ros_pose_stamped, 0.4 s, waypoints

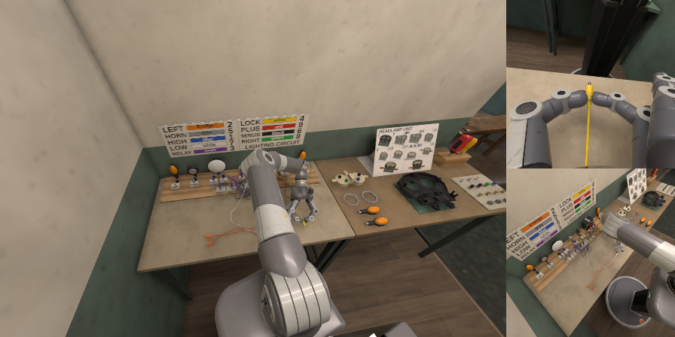R 332 -292 56, -79 36 -50, 32 93 17, 4, tips 0 -16 159, 30 101 174, 0 11 161, -30 102 173. Base. Camera 14 123 889, 64 -29 -71, -41 -91 0
pose: {position: {x: 0.3316, y: -0.2923, z: 0.0560}, orientation: {x: -0.101, y: -0.859, z: -0.154, w: 0.477}}
gripper: {position: 0.0043}
thumb: {thumb_x: 0.0000, thumb_y: -0.0164, thumb_z: 0.1586}
index: {index_x: 0.0303, index_y: 0.1015, index_z: 0.1742}
middle: {middle_x: 0.0000, middle_y: 0.0112, middle_z: 0.1608}
ring: {ring_x: -0.0303, ring_y: 0.1018, ring_z: 0.1730}
base: {forward: 0.0000, left: 0.0000, turn_left: 0.000}

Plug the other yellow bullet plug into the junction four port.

pose: {position: {x: 0.3325, y: -0.2905, z: 0.0597}, orientation: {x: -0.099, y: -0.861, z: -0.156, w: 0.474}}
gripper: {position: 0.0000}
thumb: {thumb_x: 0.0000, thumb_y: -0.0083, thumb_z: 0.1537}
index: {index_x: 0.0303, index_y: 0.1059, index_z: 0.1714}
middle: {middle_x: 0.0000, middle_y: -0.0018, middle_z: 0.1528}
ring: {ring_x: -0.0303, ring_y: 0.0950, ring_z: 0.1763}
